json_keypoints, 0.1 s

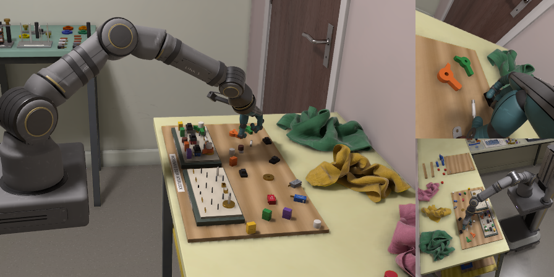R 634 177 38, 0 0 -100, 85 53 0, 23, tips 13 15 90, 13 64 91, 5 37 62. Base. Camera 169 -1134 676, 23 88 -43, 97 -23 4
{"arm": {"points": [634.0, 176.7, 158.0, 615.7, 165.7, 38.0, 652.2, 188.4, 38.0], "thumb": [13.3, 14.9, 90.4], "index": [13.3, 64.4, 91.3], "middle": [5.2, 36.7, 62.0]}, "base": [0.0, 0.0, 0.000]}

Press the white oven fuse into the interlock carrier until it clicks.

{"arm": {"points": [633.3, 175.3, 157.6, 613.0, 168.0, 37.6, 653.6, 183.1, 37.6], "thumb": [13.2, 15.1, 90.5], "index": [13.1, 65.1, 91.4], "middle": [5.2, 36.4, 61.4]}, "base": [0.2, -0.2, 0.000]}
